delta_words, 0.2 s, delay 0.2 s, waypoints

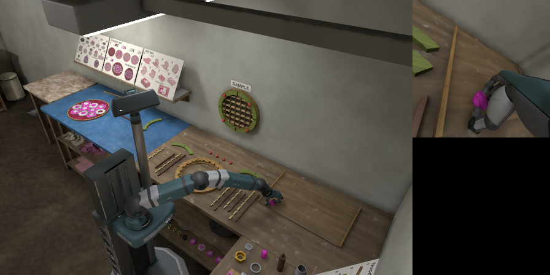R 388 1388 1219, 0 100 0, 97 0 25, 23, tips 16 20 106, 17 72 108, 6 44 74. Base. Camera 1393, -1 59 81, 100 1 0

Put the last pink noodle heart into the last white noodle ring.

R up 8 tipaway 0 close 17t500506499i501494498m501500495 B501500500
